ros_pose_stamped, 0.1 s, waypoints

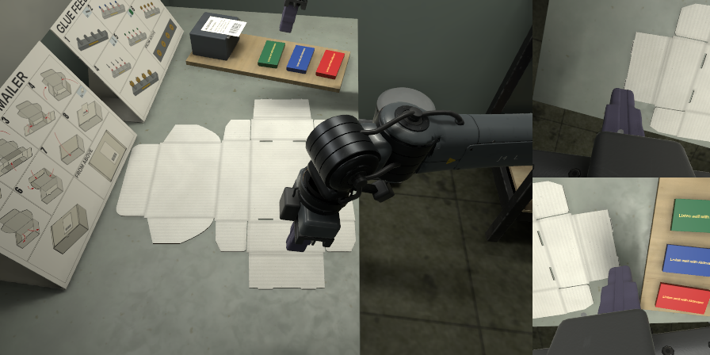R 612 -299 213, 20 0 -98, -4 -100 -1, 0. L 633 293 213, 20 -1 -98, -4 -100 0, 0. Base. Camera 689 629 791, -2 -63 -78, -100 3 0
right_pose: {position: {x: 0.6118, y: -0.2989, z: 0.2131}, orientation: {x: -0.995, y: 0.019, z: -0.102, w: 0.001}}
right_gripper: {position: 0.0000}
left_pose: {position: {x: 0.6330, y: 0.2931, z: 0.2131}, orientation: {x: 0.995, y: -0.018, z: 0.103, w: 0.001}}
left_gripper: {position: 0.0000}
base: {forward: 0.0000, left: 0.0000, turn_left: 0.000}

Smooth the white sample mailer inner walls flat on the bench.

right_pose: {position: {x: 0.6117, y: -0.2999, z: 0.2130}, orientation: {x: -0.994, y: 0.016, z: -0.108, w: -0.002}}
right_gripper: {position: 0.0004}
left_pose: {position: {x: 0.6329, y: 0.2920, z: 0.2136}, orientation: {x: 0.994, y: -0.018, z: 0.107, w: 0.002}}
base: {forward: 0.0000, left: -0.0001, turn_left: 0.000}
